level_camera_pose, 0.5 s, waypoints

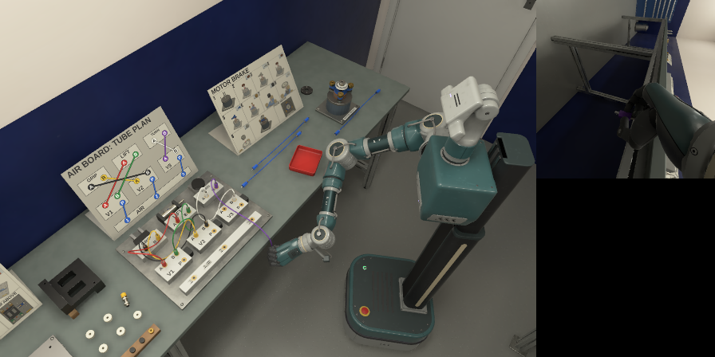R 13 1367 717, -66 57 49, -58 2 -81, 1, tips 18 34 106, 19 57 108, 7 43 72, -10 40 65, -21 39 58. Base. Camera 2100, 0 79 62, 100 0 0
R503842429434557549442502419001t500500500i500500500m500500500r500500500l500500500 B500500500

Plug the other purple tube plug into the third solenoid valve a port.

R508839425434557549442503419000t502515492i503485490m500500494r500500494l500500495
